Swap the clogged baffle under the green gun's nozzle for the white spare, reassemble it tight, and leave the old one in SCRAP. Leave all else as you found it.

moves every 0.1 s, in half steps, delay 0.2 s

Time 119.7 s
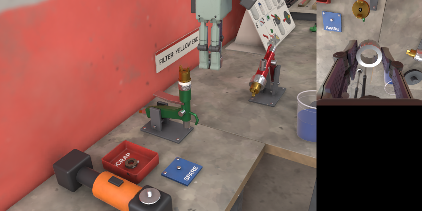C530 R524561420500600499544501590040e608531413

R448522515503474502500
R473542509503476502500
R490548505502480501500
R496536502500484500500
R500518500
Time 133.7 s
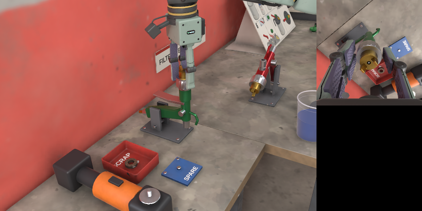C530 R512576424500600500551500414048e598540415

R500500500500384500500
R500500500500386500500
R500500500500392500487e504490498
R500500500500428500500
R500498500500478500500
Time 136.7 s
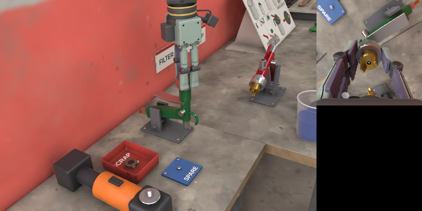C530 R512576424500600500474500597040e600526409

hold
R500500500500500500500
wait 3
R502500501500498500510
R502500501500488500508
R500500500500452500500
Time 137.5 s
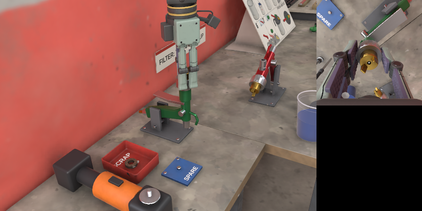C530 R512576424500600500477500597040e601526409

R498500499500414500500
R499502502500392500500
R500500500500386500500
R500500500502386501500
R499500497502386501500
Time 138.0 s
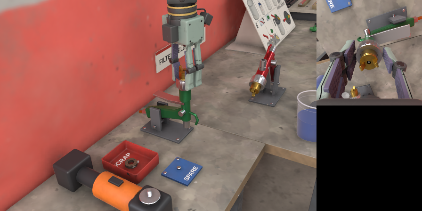C530 R512577424500600500425500566048e600530411

R500502500501386498500
R500500500501386498500
R500500500500388500500
R500500500500388500500
R500500500500388500500
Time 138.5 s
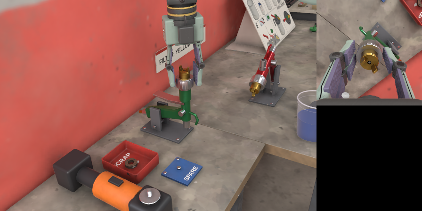C530 R512577424500600500405500469048e599535413

R498500499500386500500
R501500498500388500500
R500500500500386500500
R500500500500386500500
R500500500500388500500e501496498
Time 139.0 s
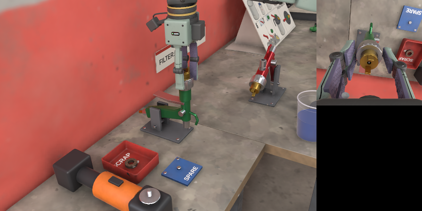C530 R512576424500600500477500403048e599539414

R500502500500388500500
R502500501500386500500
R500500500500384500500
R500500500500386500500e501492498
R500500500500390500500
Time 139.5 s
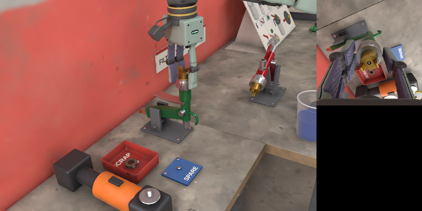C530 R512577424500600500571500430048e598541415

R502498501502394501478
R500502500500430500500
R500502500500470500500
R500500500
hold
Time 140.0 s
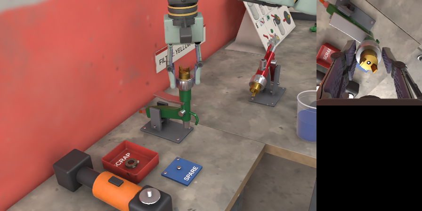C530 R512577424500600500600500504041e598541415

hold
hold
hold
R500500500500546500500
R500500500500592500500
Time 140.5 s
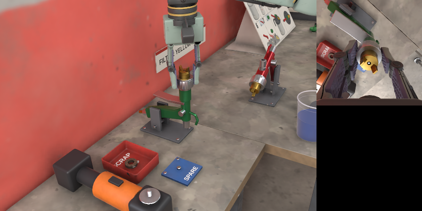C530 R512577424500600500600500505040e598541415

R500500500500614500500
R500500500500614500500
R500500500500614500500
R500500500500614500500
R500500500500616500500
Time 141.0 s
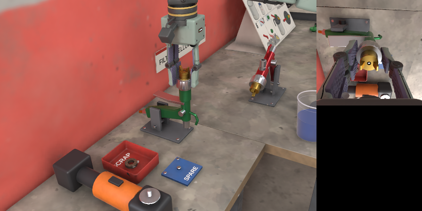C530 R512577424500600500571500429040e599537414

R500500500500616500500
R500500500500614500500e502472489
R499500502500616500500
R499500502500614500500
R499500502500614500500e499492497
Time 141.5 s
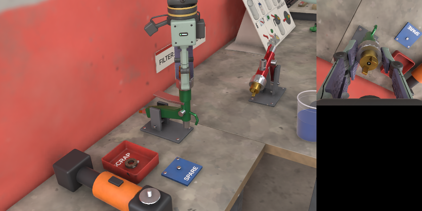C530 R512577424500600500474500403040e600531412

R499500502499616502500e499502502
R499500502499616502500
R499500502500614500500e499506502
R499500502500616500500
R501500503499614502500
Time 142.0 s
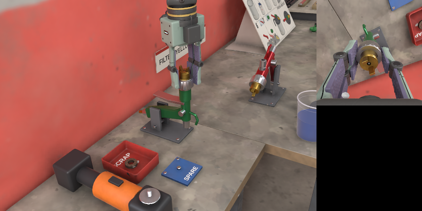C530 R512577424500600500404500473040e600529411

R501500503500610500500e503504502
R501500503500598500500
R501500503502584501500e502502501
R501500503502578501500
R501500503500576500500
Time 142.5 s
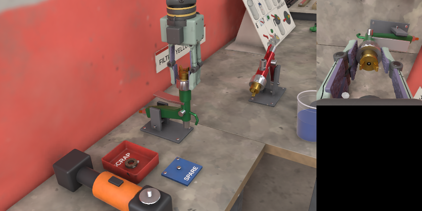C530 R512577424500600500422500562040e600529411

R502500501500576500500
R500500500500572500500
R497500501500548500500
hold
hold
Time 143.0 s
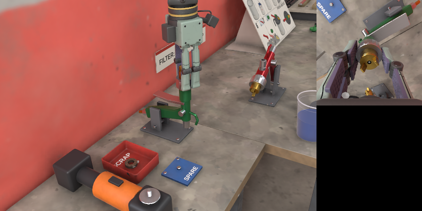C530 R512577424500600500474500597040e600526409

hold
R500500500500502500516
hold
hold
hold
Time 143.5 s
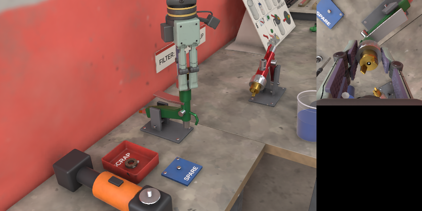C530 R512577424500600500476500597044e600526409

hold
R500500500
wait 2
R500482500
R500460500
R499436497500494500500
